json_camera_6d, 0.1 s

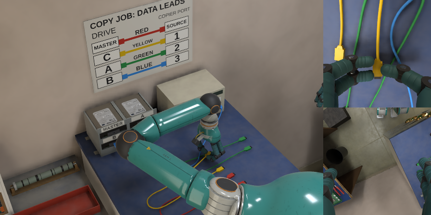R 551 -25 1536, 3 78 63, -100 5 -1, 126, tips 0 -75 146, 12 74 147, -12 74 147. L 165 171 1796, 3 78 62, -70 -43 57, 8, tips 0 14 129, 12 -12 131, -12 -12 130. Base. Camera 1290, -4 -78 -63
{"right": {"position": [0.551, -0.025, 1.536], "rotation": [0.042, 0.627, -0.778, -0.999, 0.052, -0.012], "gripper": 0.126, "thumb": [0.000, -0.075, 0.146], "index": [0.012, 0.074, 0.147], "middle": [-0.012, 0.074, 0.147]}, "left": {"position": [0.165, 0.171, 1.796], "rotation": [-0.710, 0.459, -0.534, -0.703, -0.425, 0.570], "gripper": 0.008, "thumb": [0.000, 0.014, 0.129], "index": [0.012, -0.012, 0.131], "middle": [-0.012, -0.012, 0.130]}, "base": [0.000, 0.000, 0.000]}

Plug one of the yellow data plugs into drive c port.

{"right": {"position": [0.551, -0.025, 1.536], "rotation": [0.042, 0.627, -0.778, -0.999, 0.052, -0.012], "gripper": 0.126, "thumb": [0.000, -0.075, 0.146], "index": [0.012, 0.074, 0.147], "middle": [-0.012, 0.074, 0.147]}, "left": {"position": [0.131, 0.158, 1.793], "rotation": [-0.576, 0.532, -0.621, -0.817, -0.344, 0.464], "gripper": 0.000, "thumb": [0.000, 0.001, 0.121], "index": [0.012, 0.000, 0.124], "middle": [-0.012, -0.002, 0.125]}, "base": [0.000, 0.000, 0.000]}
